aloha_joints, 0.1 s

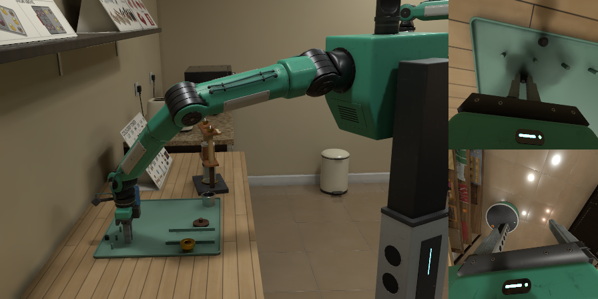R joints 16 116 -4 125 118 -87 29, 374 -444 1349, 0 0 -100, 0 -100 0, 110. L joints 42 81 -92 62 112 -44 35, 348 787 869, 0 0 -100, 90 -44 1, 14. Torso joints 836. Camera -974 1066 1555, 86 -42 -29, -44 -90 -3
[0.742, 1.422, -1.605, 1.078, 1.957, -0.771, 0.606, 0.13, 0.287, 2.016, -0.061, 2.175, 2.062, -1.524, 0.514, 1.00, 0.836]

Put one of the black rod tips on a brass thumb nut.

[0.743, 1.427, -1.604, 1.082, 1.956, -0.772, 0.606, 0.00, 0.287, 2.016, -0.062, 2.175, 2.062, -1.524, 0.514, 1.00, 0.836]
